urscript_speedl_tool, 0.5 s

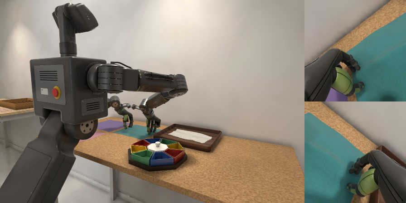R -3 371 1163, -3 100 4, 52 -2 86, 25, tips 15 19 125, 24 56 126, 6 63 125, -10 40 66, -22 39 59. L -170 371 1277, 6 100 -2, -53 1 -85, 30, tips 15 -18 124, 23 -62 125, 7 -65 125, -10 -40 66, -21 -39 59. Base. Camera 386, 0 14 99, 100 -1 0

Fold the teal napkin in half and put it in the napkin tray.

speedl(in_tool([-0.001, -0.001, -0.001, 0.00, 0.00, 0.00]), a=5) # right
rq_move(255) # right
set_thumb([0.004, 0.050, -0.012]) # right
set_index([-0.007, -0.023, -0.010]) # right
set_middle([-0.002, -0.020, -0.008]) # right
set_ring([0.000, 0.002, -0.004]) # right
set_little([0.001, 0.000, -0.003]) # right
speedl(in_tool([0.001, -0.001, -0.002, 0.00, 0.00, 0.00]), a=5) # left
rq_move(198) # left
set_thumb([0.000, 0.000, 0.000]) # left
set_index([0.000, 0.012, 0.000]) # left
set_middle([-0.001, 0.012, -0.001]) # left
set_ring([0.000, 0.000, 0.000]) # left
set_little([0.000, 0.000, 0.000]) # left
set_base([0.000, 0.000, 0.000])
